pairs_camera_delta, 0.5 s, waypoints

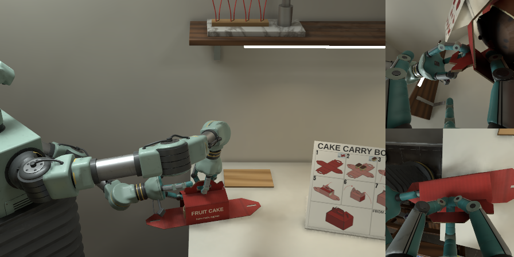R 36 210 1701, -17 83 54, 88 37 -30, 0, tips 0 -9 146, 6 -2 144, -6 6 146. L -16 177 1681, 97 -25 3, 19 80 57, 142, tips 0 82 146, 71 -41 146, -72 -41 146. Base. Camera 1102, 0 -88 -48

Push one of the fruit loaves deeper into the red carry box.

R: position x=+0 y=+1 z=+0 rotation rx=+0.0 ry=+0.0 rz=+0.0 grip=+28 thumb thumb_x=+0 thumb_y=+25 thumb_z=-17 index index_x=-29 index_y=-12 index_z=-24 middle middle_x=+29 middle_y=-20 middle_z=-27 | L: position x=+18 y=+2 z=+2 rotation rx=-1.5 ry=-9.3 rz=+2.0 grip=-1 thumb thumb_x=+0 thumb_y=-1 thumb_z=+0 index index_x=+0 index_y=+0 index_z=+0 middle middle_x=+1 middle_y=+0 middle_z=+0 | base forward=+0 left=+0 turn_left=+0.0
